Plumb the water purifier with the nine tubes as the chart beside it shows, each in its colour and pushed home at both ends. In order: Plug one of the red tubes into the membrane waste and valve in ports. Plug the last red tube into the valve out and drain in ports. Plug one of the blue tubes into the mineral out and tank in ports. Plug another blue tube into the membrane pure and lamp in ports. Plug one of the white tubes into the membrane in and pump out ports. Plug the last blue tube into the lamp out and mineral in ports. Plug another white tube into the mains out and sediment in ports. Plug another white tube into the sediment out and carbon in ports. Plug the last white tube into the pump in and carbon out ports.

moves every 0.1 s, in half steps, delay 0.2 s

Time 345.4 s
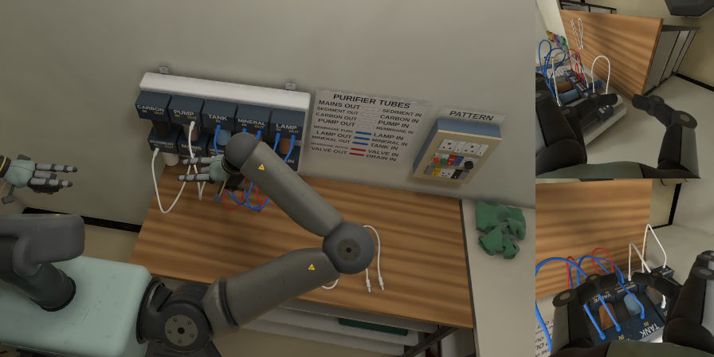C556 R471734400466592520409462515018t500482629i523600632m500517630r477602629e542680328 L353754409571570502430570512018t500519629i523397629m500483631r477397629e263712342

hold
L502498498
hold
hold
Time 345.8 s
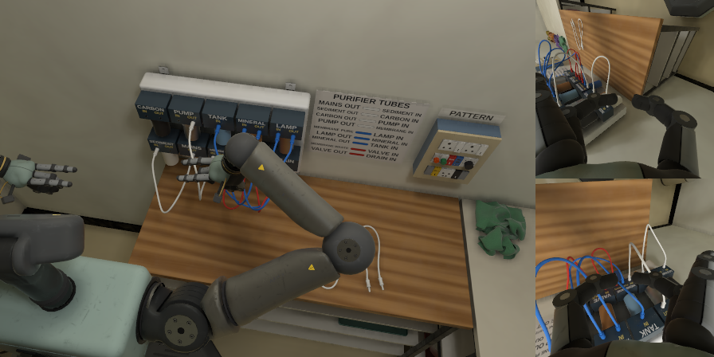C556 R471734399466592520409462515018t500482629i523600632m500517630r477602629e543680328 L353754409571570502430570512018t500519629i523397629m500483631r477397629e263712342

hold
B500499500
B500494500
L503498496 B500488500
B500481500
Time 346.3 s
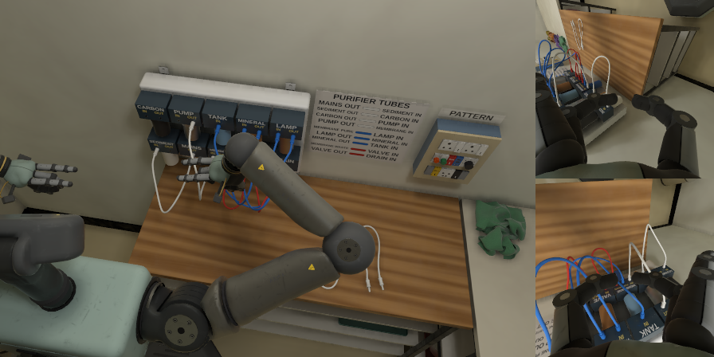C556 R471734399466592520409462515018t500482629i523600632m500517630r477602629e543680328 L354754409571570502430570512018t500519629i523397629m500483631r477397629e264712342

B500474500
B500468499
B500463499
B500458500
